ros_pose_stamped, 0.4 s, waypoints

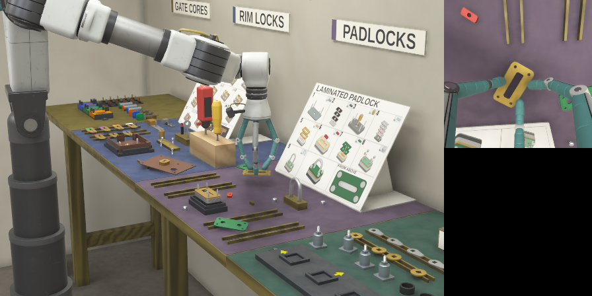R 619 -16 42, 1 0 -100, 45 89 0, 38, tips 0 -29 199, 18 14 199, -19 14 198. Base. Camera -129 -1791 628, 33 91 -26, 94 -34 -1
pose: {position: {x: 0.6195, y: -0.0159, z: 0.0418}, orientation: {x: 0.231, y: 0.973, z: 0.000, w: 0.003}}
gripper: {position: 0.0377}
thumb: {thumb_x: 0.0000, thumb_y: -0.0291, thumb_z: 0.1991}
index: {index_x: 0.0181, index_y: 0.0143, index_z: 0.1985}
middle: {middle_x: -0.0187, middle_y: 0.0144, middle_z: 0.1983}
base: {forward: 0.0000, left: 0.0000, turn_left: 0.000}

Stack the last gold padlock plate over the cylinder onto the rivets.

pose: {position: {x: 0.5223, y: -0.0961, z: 0.0649}, orientation: {x: 0.482, y: 0.876, z: -0.002, w: -0.002}}
gripper: {position: 0.0235}
thumb: {thumb_x: 0.0000, thumb_y: -0.0218, thumb_z: 0.1983}
index: {index_x: 0.0159, index_y: 0.0090, index_z: 0.1975}
middle: {middle_x: -0.0166, middle_y: 0.0092, middle_z: 0.1972}
base: {forward: -0.0001, left: 0.0000, turn_left: 0.000}
